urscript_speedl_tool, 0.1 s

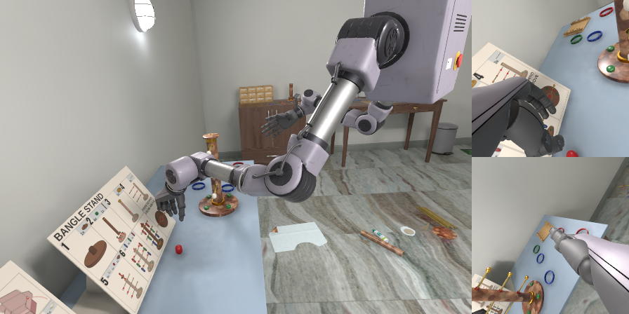R 165 341 1267, -63 24 -74, -61 44 66, 28, tips 56 104 74, 30 140 101, 5 154 102, -20 144 98, -44 123 85. L -239 491 760, 1 100 0, 68 -1 -73, 36, tips 15 -21 124, 23 -72 125, 5 -73 125, -11 -40 67, -27 -37 60. Base. Camera 1380, -3 36 93, 100 7 0

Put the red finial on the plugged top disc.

speedl(in_tool([0.000, 0.000, 0.000, 0.00, 0.00, 0.00]), a=5) # right
rq_move(180) # right
set_thumb([0.000, 0.000, 0.000]) # right
set_index([0.000, 0.021, -0.021]) # right
set_middle([0.000, 0.000, 0.000]) # right
set_ring([0.000, 0.000, 0.000]) # right
set_little([0.000, 0.000, 0.000]) # right
speedl(in_tool([-0.071, 0.066, 0.148, 0.00, 0.00, 0.00]), a=5) # left
rq_move(158) # left
set_thumb([0.000, 0.000, 0.000]) # left
set_index([0.000, 0.000, 0.000]) # left
set_middle([0.000, 0.000, 0.000]) # left
set_ring([0.000, 0.000, 0.000]) # left
set_little([0.000, 0.000, 0.000]) # left
set_base([0.000, 0.000, 0.00])
